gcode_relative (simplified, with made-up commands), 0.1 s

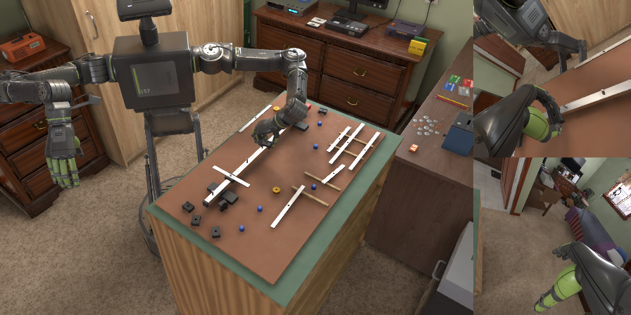R 549 -214 1163, 0 0 -100, 100 0 0, 96, tips 15 -12 123, 21 106 124, 4 106 125, -13 107 122, -28 104 102. L 322 388 970, 1 0 -100, 55 83 1, 31, tips 15 -23 124, 24 -69 125, 6 -69 125, -10 -43 56, -22 -41 51. Base. Camera 1357 153 1926, -71 8 -70, 14 99 -3

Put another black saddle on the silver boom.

T2 G91 G1 X-7.2 Y-2.0 Z1.9 A0.0 B0.0 C-3.0 S16.0
